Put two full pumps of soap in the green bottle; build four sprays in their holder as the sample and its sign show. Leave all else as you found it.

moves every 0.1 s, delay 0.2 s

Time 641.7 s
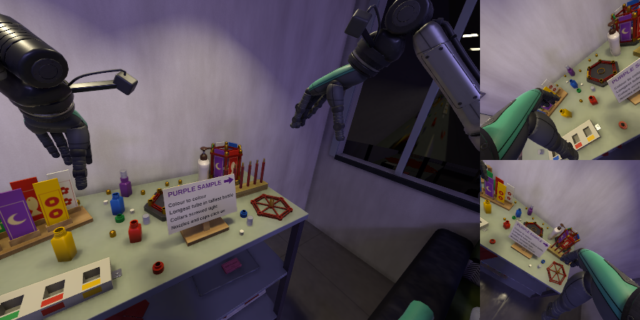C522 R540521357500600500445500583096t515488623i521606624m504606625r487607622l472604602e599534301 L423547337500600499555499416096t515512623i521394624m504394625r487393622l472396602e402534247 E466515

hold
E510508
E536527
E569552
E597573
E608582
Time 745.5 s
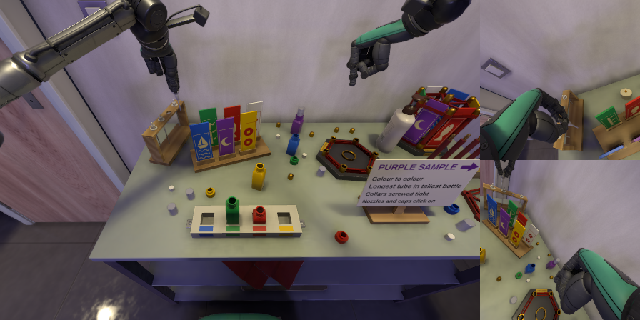C546 R567553368500600501451499587000t521544580i517548625m506543574r490540566l478539560e608534274 L451563382500600501532501405005t516465624i523445626m506445625r490458556l478458551e406536293 E500540

R500481500e496485500 L500481500e505486497
R500482500e496485500 L500482500e505486497
R500483500e496485499 L499483500e504486497
R500481500e496484500 L500481500e504485497
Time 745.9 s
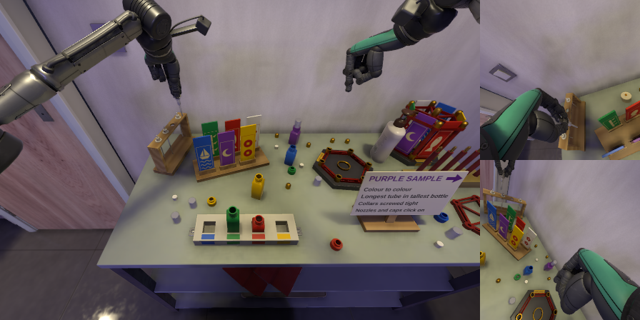C545 R566554371500600501451499587000t521544580i517548625m506543574r490540566l478539560e606537277 L451564385500600501532501405005t515465625i523445626m506445625r490457556l478458551e409539296 E500540

R500482500e496484500 L500481500e505486498
R500482500e496485500 L500482500e505486498
R500482500e496484500 L500482500e504485498
R500482500e496485500 L500482500e504485498
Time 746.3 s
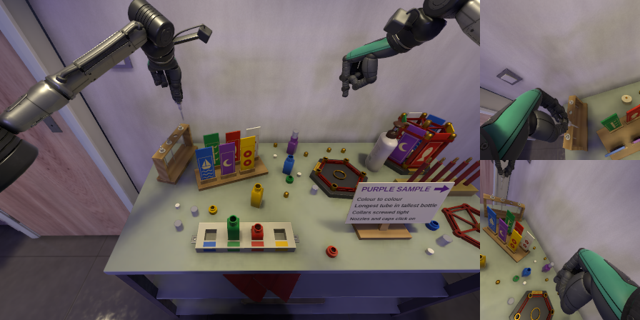C543 R567555374500600501451499587000t521544580i517548625m506543574r490540566l478539560e604540280 L451565387500600501532500405005t515465625i523445626m506445625r490457556l478458551e410542297 E500540

R500483500e496485501 L500483500e505486498
R500481500e496484501 L500481500e505485498
R500481500e496483501 L500481500e505484498
R500480500499500500500e495483501 L500479500e506484499
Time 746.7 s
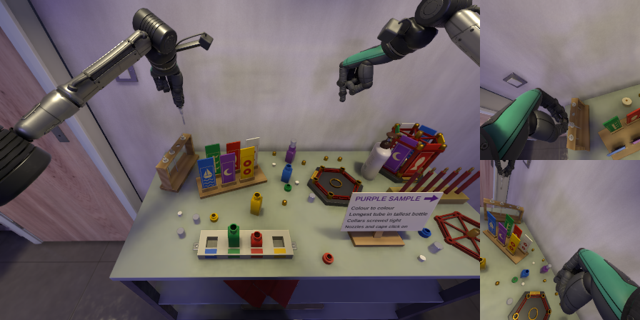C542 R567556376500600501451499587000t521544580i517548625m506543574r490540566l478539560e602542282 L451566390500600501532500405005t515465625i523445626m506445625r490457556l478458551e413545298 E500540

R499481500e495484502 L500480500e507486499
R500484500e496487501 L500484500e506488499
R500490500e496492500 L500490500e505493499
R500495500e496499501 Le505500499
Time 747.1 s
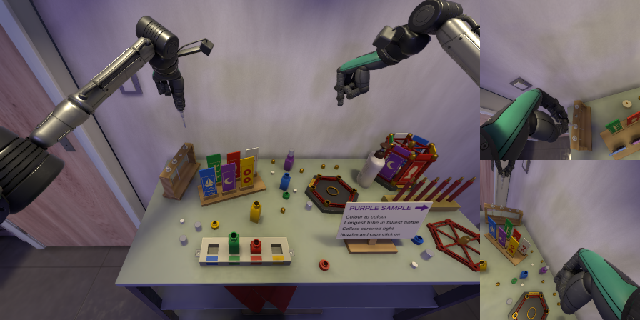C541 R567558378500600500451500587000t521544580i517548625m506543574r490540566l478539560e600545284 L451568391500600501532501405005t515465625i523445626m506445625r490457556l478458551e415548299 E500540

hold
hold
L500498500500500500500
hold
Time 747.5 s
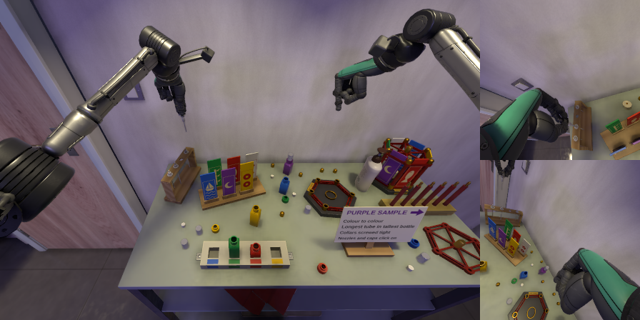C541 R567560378500600500451500587000t521544580i517548625m506543574r490540566l478539560e599547285 L451570392500600501532500405005t515465625i523445626m506445625r490457556l478458551e416552299 E500540

hold
L506504492500503500500
L515513483500506500500
L522521474500509500500
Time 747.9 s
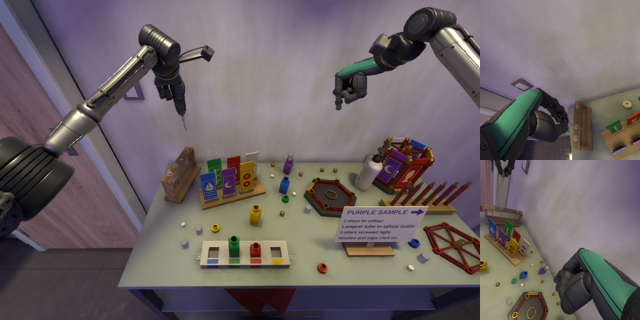C541 R567560378500600500451500587000t521544580i517548625m506543574r490540566l478539560e599547285 L452571390500600500531500405005t515465625i523445626m506445625r490457556l478458551e416552299 E500540

L527525468500511500500
L530527464500513500500
L531529463499513500500
L531529464499513500500
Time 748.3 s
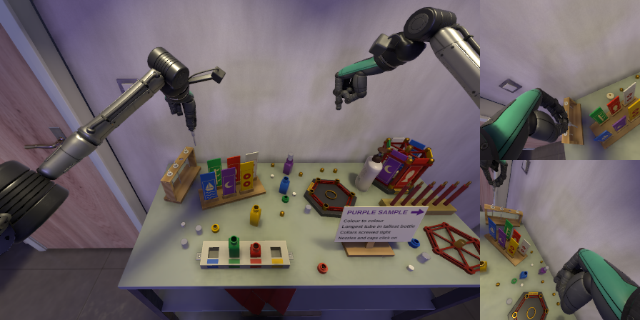C541 R567560378500600500451500587000t521544580i517548625m506543574r490540566l478539560e599547285 L463581377500600501515501401005t515465625i523445626m506445625r490457556l478458551e411562294 E500540

L532529464499513500500
L531529464499513500500
L531529464500513500500
L531528464500513500500
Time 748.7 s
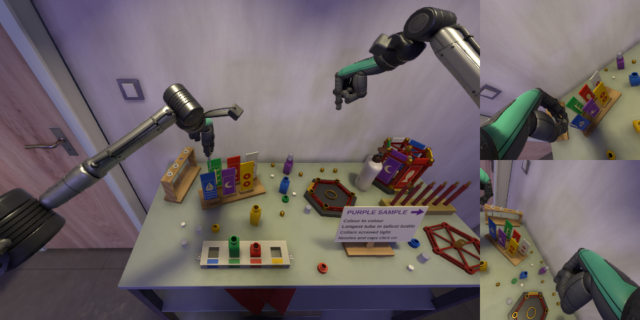C541 R567560378500600500451500587000t521544580i517548625m506543574r490540566l478539560e599547285 L476594362500600500496500400005t515465625i523445626m506445625r490457556l478458551e409570288 E500540

L531528464499513500500
L531529464499513500500e500512492
L531529465500513499500
L530529464500513499500
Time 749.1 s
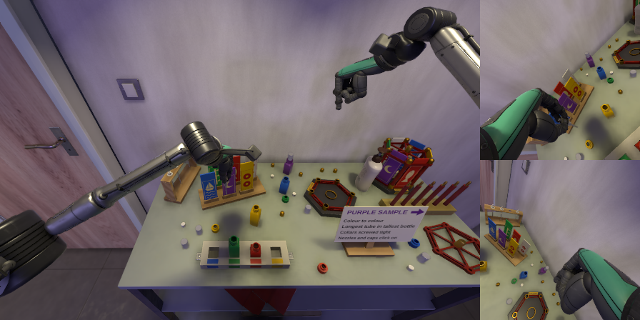C541 R567560378500600500451500587000t521544580i517548625m506543574r490540566l478539560e599547285 L489606346500600500477500403005t515465625i523445626m506445625r490457556l478458551e409577284 E500540

L531528464500513500500
L530528464500513500500
L530528465499513500500
L523527473499510500500
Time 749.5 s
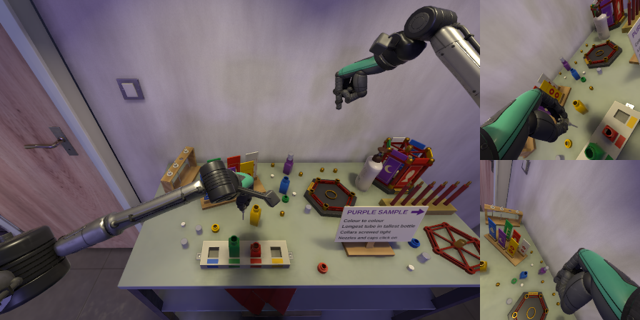C541 R567559378500600500451500587000t521544580i517548625m506543574r490540566l478539560e599547285 L502619331500600501459501409005t515465625i523445626m506445625r490457556l478458551e412583280 E500540

L513525485500505500500
L506517493500502500500
hold
hold
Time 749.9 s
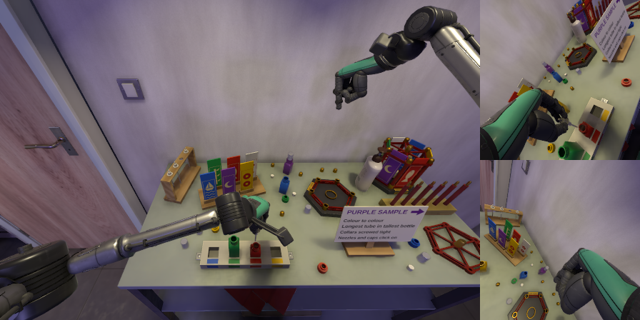C541 R567560378500600500451500587000t521544580i517548625m506543574r490540566l478539560e599547285 L509629323500600500450500413005t515465625i523445626m506445625r490457556l478458551e414587278 E500540

hold
hold
L500501500501500500500
L500504499502500500500
L500506498503500500500
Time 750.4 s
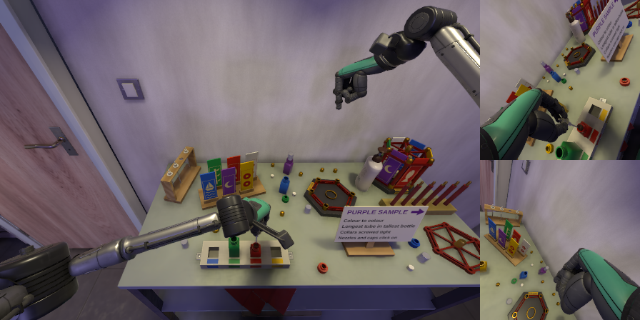C541 R567560378500600500451500587000t521544580i517548625m506543574r490540566l478539560e599547285 L509629323500600500450500413005t515465625i523445626m506445625r490457556l478458551e414587278 E500540

L500505498503500500500
L500504499502500500500
L500505499
L500506499501500500500
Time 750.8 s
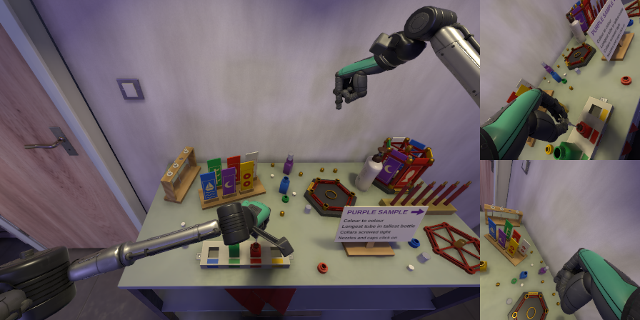C541 R567559378500600500451500587000t521544580i517548625m506543574r490540566l478539560e599547285 L509631322500600504450504414005t515465625i523445626m506445625r490457556l478458551e414588276 E500540

L500506499
L500505500
L500505500e499499501
L501505500
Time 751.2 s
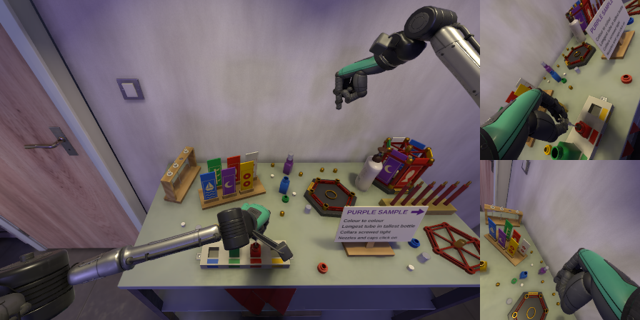C541 R567560378500600500451500587000t521544580i517548625m506543574r490540566l478539560e599547285 L509634322500600505450504414005t515465625i523445626m506445625r490457556l478458551e414589275 E500540

L500506500
L500506499
L500505500
L500505500
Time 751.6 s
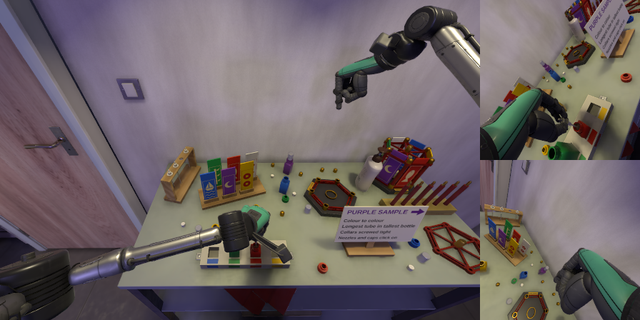C541 R567559378500600500451500587000t521544580i517548625m506543574r490540566l478539560e599547285 L509636322500600505450504414005t515465625i523445626m506445625r490457556l478458551e414589275 E500540

L500505500
L500506500
L500506500
L500505500
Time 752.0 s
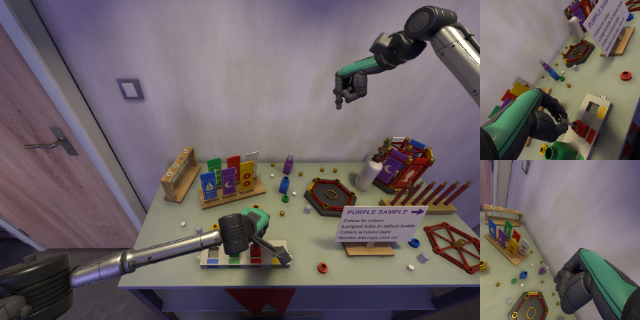C541 R567559378500600500451500587000t521544580i517548625m506543574r490540566l478539560e599547285 L509639322500600505450504414005t515465625i523445626m506445625r490457556l478458551e414590275 E500540

L500504500
hold
hold
hold
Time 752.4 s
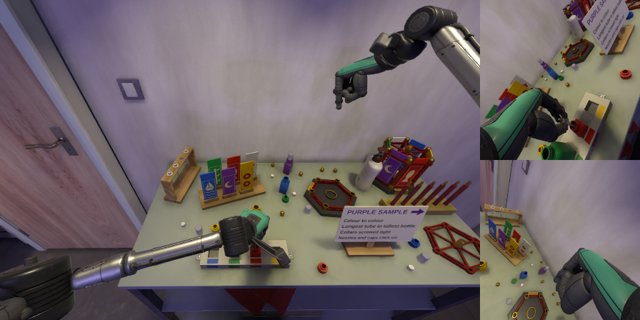C541 R567559378500600500451500587000t521544580i517548625m506543574r490540566l478539560e599547285 L509641322500600505450504414005t515465625i523445626m506445625r490457556l478458551e415590274 E500540

L500510499
L500520499
L500519499
L500512500
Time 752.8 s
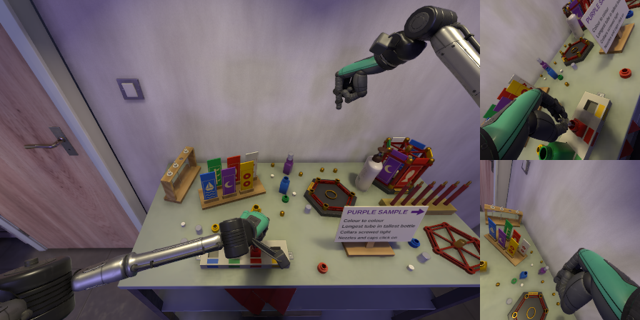C541 R567559378500600500451500587000t521544580i517548625m506543574r490540566l478539560e599547285 L509645322500600505450504414005t515465625i523445626m506445625r490457556l478458551e415591273 E500540

L500509500
L500507500
L500504500
Lm500506497
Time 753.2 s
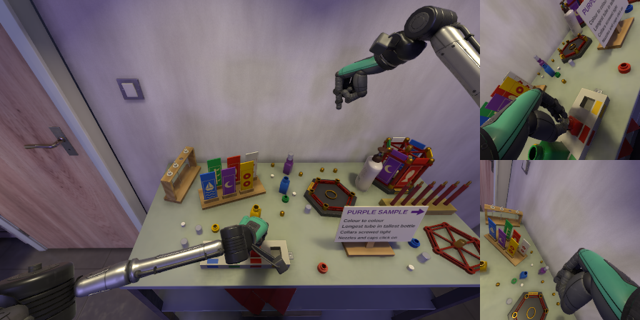C541 R567559378500600500451500587000t521544580i517548625m506543574r490540566l478539560e599547285 L509649322500600505450504414005t515465625i523445626m506445625r490457556l478458551e416592272 E500540

hold
hold
Rt500500502i499503501
Rt499498517i499517504m499501511
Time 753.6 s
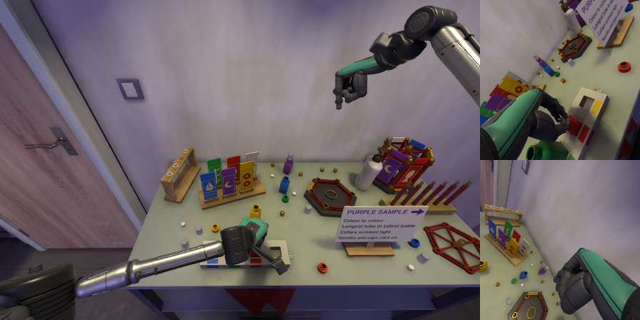C541 R567559378500600500451500587000t521544580i517548625m506543574r490540566l478539560e599547285 L509650322500600505450504414005t515465625i523445626m506445625r490457556l478458551e416593272 E500540

Rt497481538i501532504m499514534
Rt495454541i504546501m499537547
Rt495449526i505537498m501558538l501500500
Rt497462507i503527496m501545518
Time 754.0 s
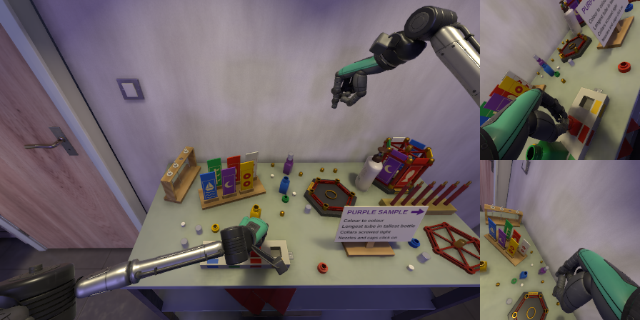C541 R567559378500600500451500587022t518528617i518576629m505555608r490540566l478539560e599547285 L509650322500600505450504414005t515465625i523445626m506445625r490457556l478458551e416593272 E500540

Rt499481498i504515496m501529503
Rm501512499
hold
hold
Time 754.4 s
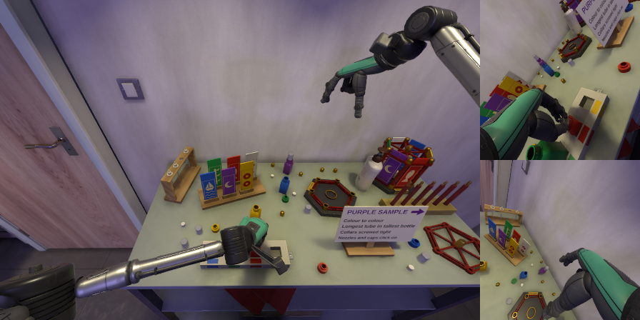C541 R567559378500600500451500587096t515489623i523603625m506604626r490540566l479539560e599547285 L509650322500600505450504414005t515465625i523445626m506445625r490457556l478458551e416593272 E500540

R495510492500504500500t500506501i500496500m500494500 L500499499t500495499i500503499m500503499
R491522484500509500500t500512501i500491500m500488500 Lt500499500i500501500m500501500
R488532476500513500500t500516501i500491500m500488500 L500499499t500501500i500499500m500499500
R486536472500515500500t499513500m500488500 L500498500t500501500i499498500m500498500
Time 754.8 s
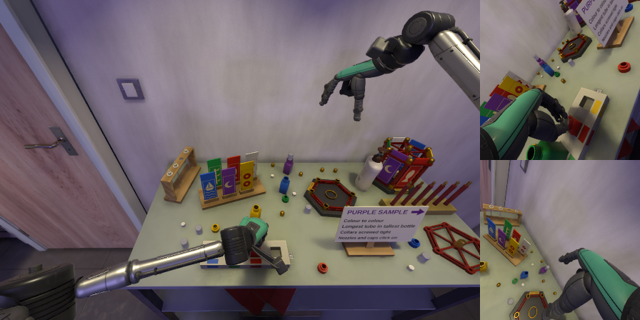C541 R565564375500600500456500590090t516494624i523597627m507600625r490540566l479539560e602550281 L509650322500600505450504414006t515466625i524445626m506444625r490457556l478458551e416592272 E500540

R486539471500516499500t499512500i500493499m500488500 L500498500t500502500i500497500m500497500
R487540471500516499500t500514500i500491499m500488500 L500496500t500503500i500497500m500497500
R489541470500515500500t500507500i500490500m500488500 L500487500t500507500i500490500m500491500r500502503l500501503e497495505
R491542470500515500500t500504500i500489500m500495500 L499475500t500512499i500486500m500487500r500503504
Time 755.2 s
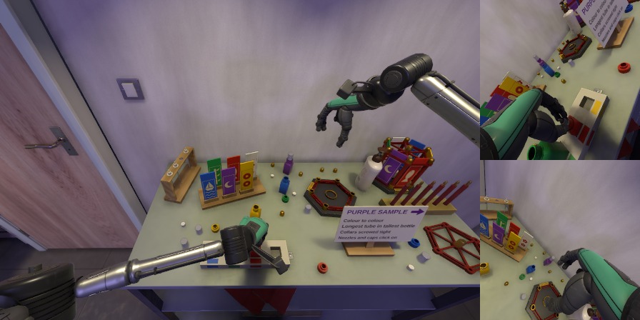C541 R559581363501600501478500597060t515510624i523587625m506585625r490540566l479539560e609557271 L509649322500600505450504414011t515468625i524442626m506441625r490457556l478458551e416592272 E500540

R494541470500516500500t500503500i500495500m500495500 L495465501i500486500m500487500r500502507l501502506
R496541469499516500500i500495500m500497500 L487462502l500501503
R497542469499516500500t500503500 L472470506r500500504
R498542469500516500500t501509499i500493499m500495499r500500499l500500499 L457481509l501501503
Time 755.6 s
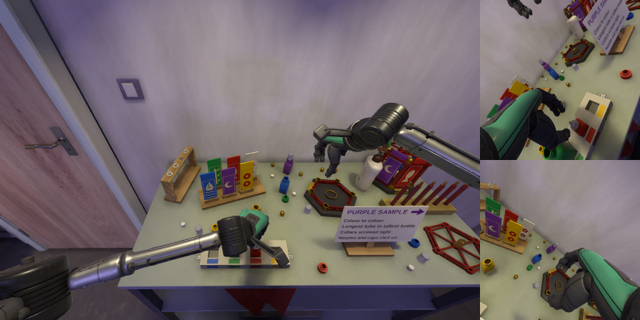C541 R556596351500600501498499600048t515515624i523578625m506578625r490540566l479539560e612560263 L508638322500600505450505414035t515478624i524429626m506429625r490460562l478460555e414590274 E500540

R499542469500516500500t500501500i500499500m500499500r500500501l501500500 L450488510r500500502e459476490
R500541469500516500500r500500501l501500500 L449490511499500500500r500500502
R503541469500516499500r500500501 L449490511l500500502
R506542469500516499500m500501500e501508489 L449491511499500500500l500500501
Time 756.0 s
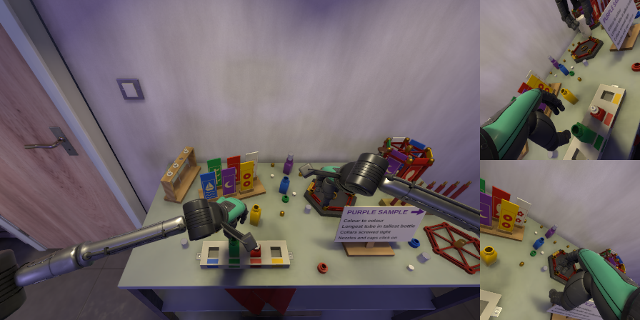C541 R555617336500600500524500597040t515519624i523575625m506575625r490540566l479539560e614565255 L488629327500600505450504414038t515480624i524426626m506427625r490460565l479461559e396579271 E500540

R510541469500516500500e501507488 L450493511
R512540469500515500500e500508487 L449495511499500500500
R513540469499515500500 L449496511
R514540471500515500500 L449497511
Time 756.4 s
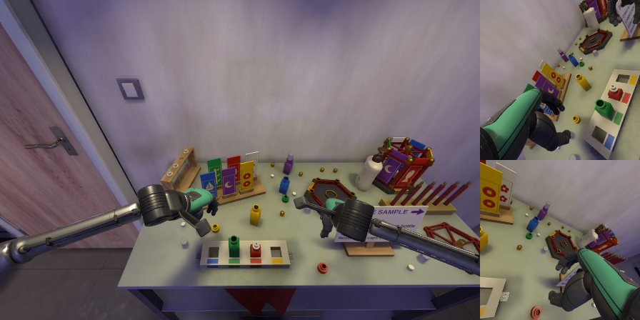C541 R558632324500600501544499590043t515518624i523576625m506576625r490540567l479539560e614567251 L468626331500600504450504414039t515480624i524426626m506427625r490460566l479461560e385571265 E500540

R512542476500514499500 L449498511499500500500
R508543483500511499500 L448499511
R504537491 L448499512
R501527497500502500500 L448500512
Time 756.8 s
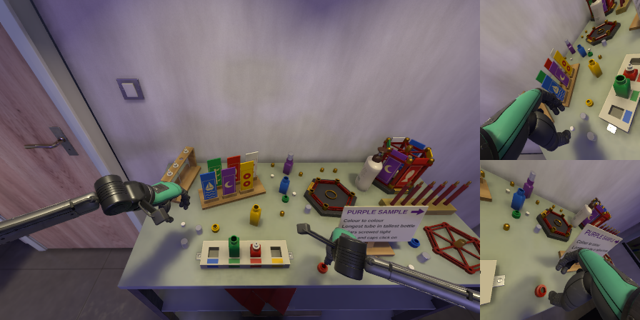C541 R564652313500600500563500578043t515518624i523576625m506576625r490540567l479539560e612574245 L444625336500600503450503414039t515480624i524426626m506427625r490460566l479461560e374557255 E500540

R500514500 L449501511499500501500
R500505500 L449502511
L449503511
L449505510
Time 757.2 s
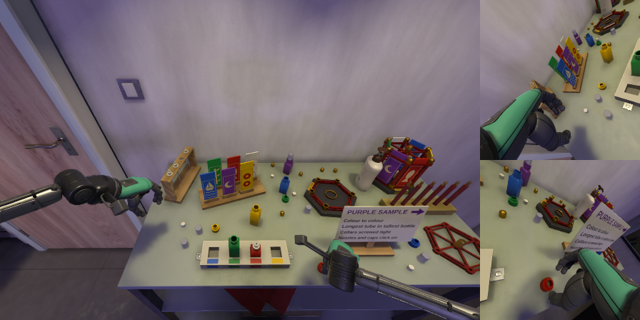C541 R564660312500600500564500577043t515518624i523576625m506576625r490540567l479539560e610578244 L422626341500600502450501414039t515480624i524426626m506427625r490460566l479461560e371551250 E500540

L449507510499501500500
L449508510
L451508511
L454508510
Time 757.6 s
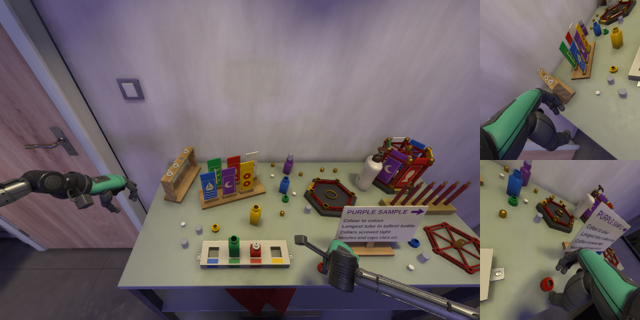C541 R564660312500600500564500577043t515518624i523576625m506576625r490540567l479539560e610578244 L400628346500600501449501414039t515480624i524426626m506427625r490460566l479461560e370550249 E500540

L463507508
L473505505
L486502503
hold
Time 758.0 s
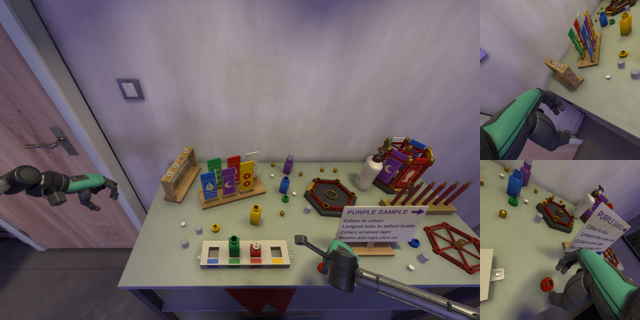C541 R564660312500600500564500577043t515518624i523576625m506576625r490540567l479539560e610577244 L383631349501600501449501414039t515480624i524426626m506427625r490460566l479461560e372554252 E500540

L500500500
hold
Rt500503500i500498500m500497500
R499502500t500508499i500496499m500497499r500500499l500500499
R499504500t500502500i500498500m500498500l499500500
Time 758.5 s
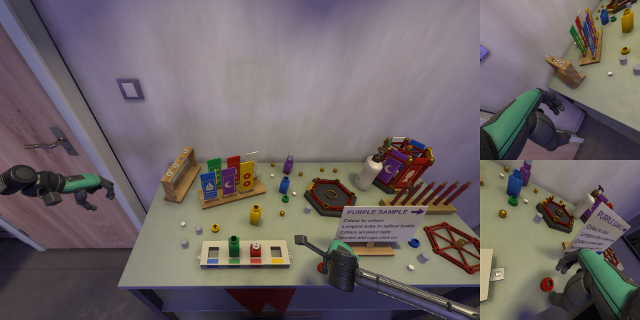C541 R564660312500600500564500577042t515518624i523575625m506575625r490540567l479539560e610577244 L382632350500600501449501414039t515480624i524426626m506427625r490460566l479461560e372554252 E500540

R498505500t500509498i500496499m500496499l500500499
R498505500t500498501i500500501m500500501l500500501
R498505500
R498505500t500495501
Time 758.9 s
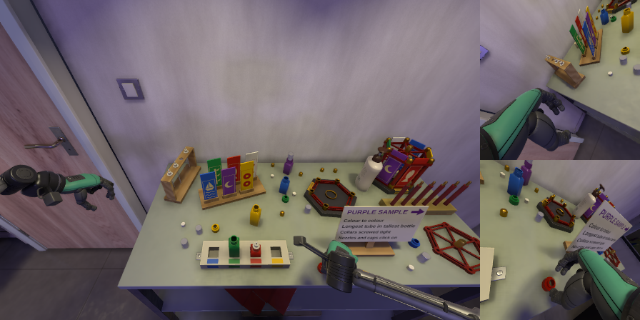C541 R563662312500600500564500577031t515525623i523571625m506571625r490540566l479539559e609579244 L382632350500600501449501414039t515480624i524426626m506427625r490460566l479461560e372554252 E500540

R498506500i500501500 L500500500499500500500
R498506500
R498505500
R499505500
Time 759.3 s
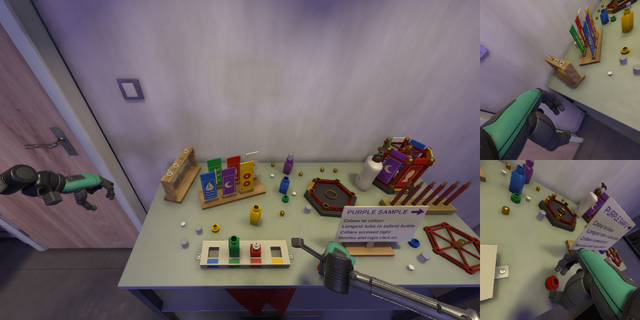C541 R562664312500600500564500577037t515521625i523573626m506573626r490540566l479539560e608580245 L382632350500600500449500414039t515480624i524426626m506427625r490460566l479461560e372554252 E500540

R500505499
R500505499
R500505500
R500504501
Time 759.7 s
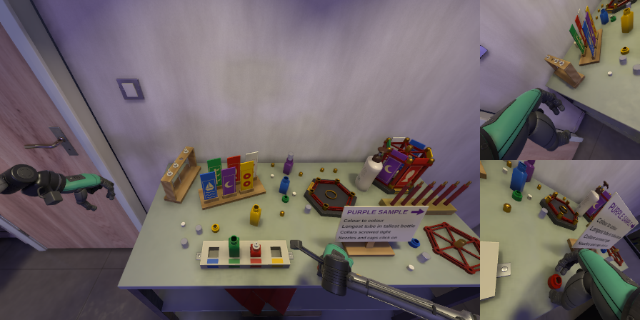C541 R562667312500600500564500577038t515520624i523573626m506573626r490540566l479539560e607582245 L382632350500600500449500414039t515480624i524426626m506427625r490460566l479461560e372554252 E500540

R500503500499501500500
R500502500
R500502500500500500500e500499503
R500502500
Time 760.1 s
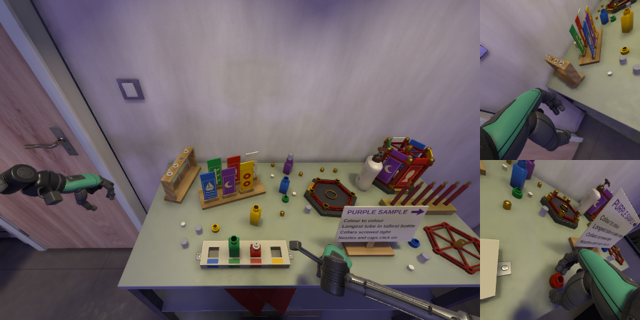C541 R562668312500600499565500576038t515520624i523573626m506573626r490540566l479539560e606583245 L382632350500600500449500414039t515480624i524426626m506427625r490460566l479461560e372554252 E500540

R500502500
R500503500
R500500500
hold
hold
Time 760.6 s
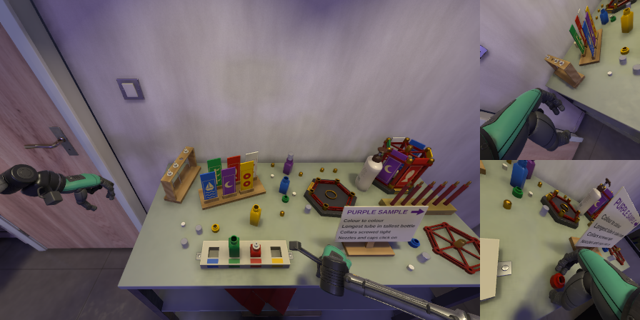C541 R562669312500600500565500576038t515520624i523573626m506573626r490540566l479539560e606582246 L382632350500600500449500414039t515480624i524426626m506427625r490460566l479461560e372554252 E500540

hold
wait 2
R500499499t500503500i500497500m500497500
Rt500506500i500494500m500494500
R501499500
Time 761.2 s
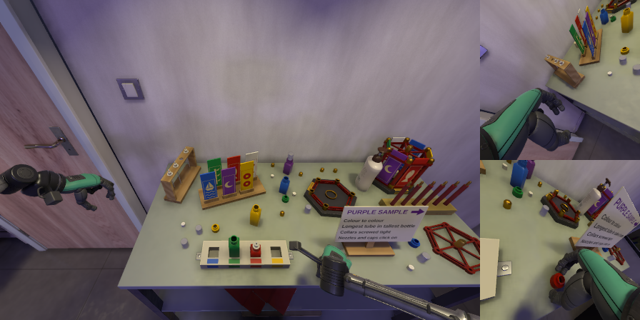C541 R562669312500600500565500576037t515521624i523573626m506572626r490540566l479539560e606582245 L382632350500600500449500414039t515480624i524426626m506427625r490460566l479461560e372554252 E500540

Rt500505500i500494500m500494500
R500499500t500504500i500494500m500494500
Rt500504500i500494500m500494500
Rt500502499i500498499m500499499l500500499
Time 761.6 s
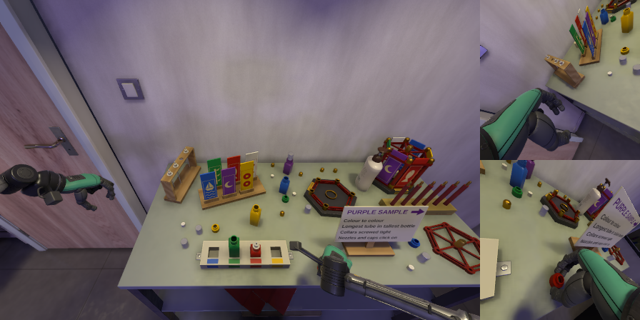C541 R562669312500600500565500576025t515526625i523566626m506566626r490540566l479539560e606582245 L382632350500600500449500414039t515480624i524426626m506427625r490460566l479461560e372554252 E500540

Rt501511497i500496498m500496498r500500499l500500498
R500498500t502520494i499493497m499493496r500500497l501500497
R499487500500499500500t502524492i498489496m499489495
R495475501500497500500t502522493i498489497r500500497l501501497
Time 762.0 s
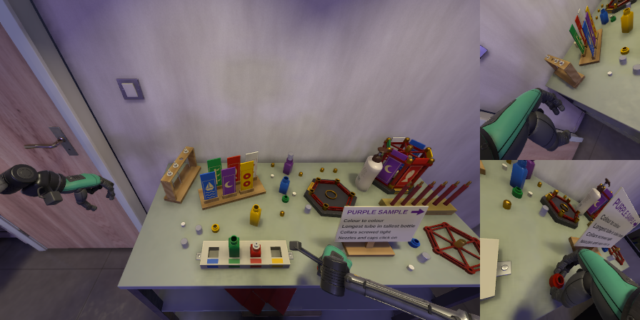C541 R562668312500600500565500576022t515527624i524564625m506564625r490540565l479539558e606582245 L382632350500600500449500414039t515480624i524426626m506427625r490460566l479461560e372554252 E500540

R485468504500492500500i498488497r500500497
R474467506500486500500l500500498
R469468507500482500500r500500497l500500498
R466470507500481500500
